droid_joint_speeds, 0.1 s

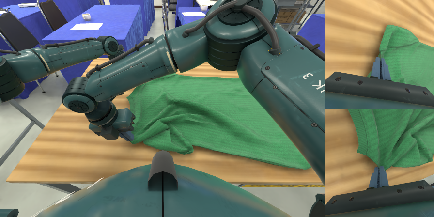R joints 107 -19 -111 84 108 -83 97, 329 112 836, 7 -28 -96, -2 -96 28, 2. L joints 89 28 -97 65 103 -56 29, 638 114 844, 27 -39 -88, -12 -92 37, 3. Torso joints 297. Base. Head 0 48. Camera 108 0 1223, 67 0 -74, 0 -100 0

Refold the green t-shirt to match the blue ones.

[-0.31, -0.10, 0.11, -0.13, -0.22, -0.20, 0.09, 0.96, -0.07, 0.04, -0.03, -0.01, 0.05, -0.07, -0.04, 0.95, 0.010, 0.000, 0.000, 0.00, 0.00, 0.00]
